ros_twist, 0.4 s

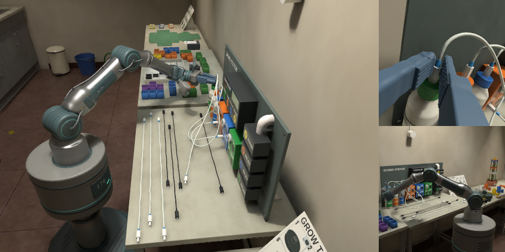R 545 618 207, 99 -11 -1, -11 -99 1, 11. Base. Camera 821 -759 849, -24 79 -56, 96 30 1

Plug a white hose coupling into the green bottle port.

twist: {linear: {x: 0.000, y: -0.001, z: 0.001}, angular: {x: 0.02, y: -0.02, z: -0.01}}
gripper: {position: 0.026}
cmd_vel: {linear: {x: 0.000, y: 0.000}, angular: {z: 0.000}}
